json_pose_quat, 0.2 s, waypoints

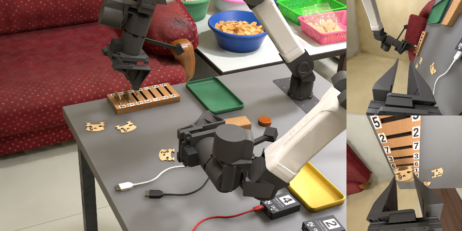R 510 -398 68, 29 -8 -95, -10 99 -11, 44. L 448 -64 139, 2 -100 3, -3 -3 -100, 28. Camera 890 871 797, -31 -79 -53, -94 35 2
{"right": {"position": [0.510, -0.398, 0.068], "rotation": [0.144, -0.059, 0.987, -0.049], "gripper": 0.044}, "left": {"position": [0.448, -0.064, 0.139], "rotation": [0.001, 0.018, -0.697, 0.716], "gripper": 0.028}}

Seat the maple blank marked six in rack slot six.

{"right": {"position": [0.510, -0.398, 0.060], "rotation": [0.139, -0.059, 0.987, -0.047], "gripper": 0.040}, "left": {"rotation": [0.001, 0.017, -0.697, 0.717]}}
